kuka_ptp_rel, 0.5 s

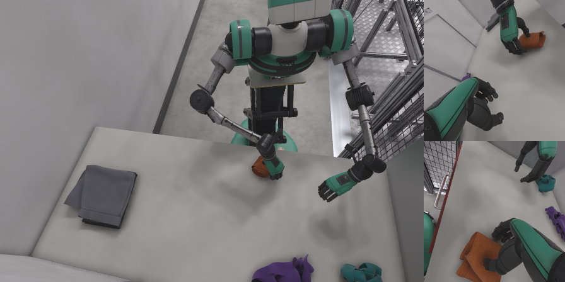R joints 62 41 -75 97 64 -66 8, 472 -97 878, -20 -19 -96, 67 69 -27, 51, tips 15 13 124, 21 79 125, 4 79 125, -12 79 122, -27 81 109. L joints 56 19 -34 57 71 -74 -64, 618 114 930, 12 -3 -99, -23 97 -6, 34, tips 15 -22 124, 21 -71 125, 4 -71 125, -13 -72 122, -28 -74 109. Torso joints 321. Base. Camera 908 -317 1950, -49 -4 -87, 5 100 -8

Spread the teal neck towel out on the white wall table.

R: PTP_REL {A1 1.01, A2 1.21, A3 1.77, A4 2.59, A5 0.56, A6 -0.33, A7 0.68}
R: GRIP(48.3)
L: PTP_REL {A1 -0.02, A2 0.01, A3 0.00, A4 0.06, A5 -0.01, A6 0.00, A7 0.04}
L: GRIP(34.0)
